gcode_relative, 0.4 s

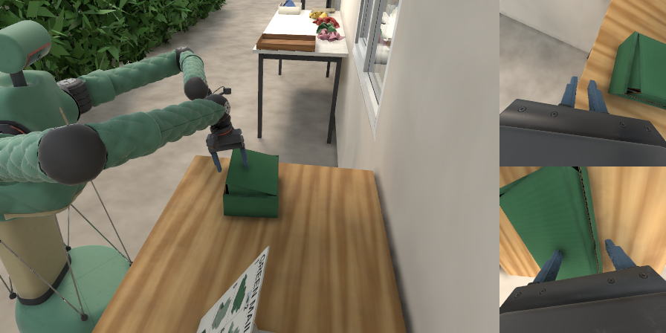R 751 -75 109, 22 0 -98, -98 2 -22, 81. L 725 159 119, 59 2 -81, 7 -100 3, 21. Base. Camera 866 -1099 753, -5 85 -53, 100 6 0

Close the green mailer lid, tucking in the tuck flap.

T1 G91 G1 X-2.4 Y0.2 Z-20.7 A0.2 B5.6 C0.0 S80.5
T2 G91 G1 X0.9 Y-0.4 Z0.2 A0.0 B0.1 C0.0 S21.1
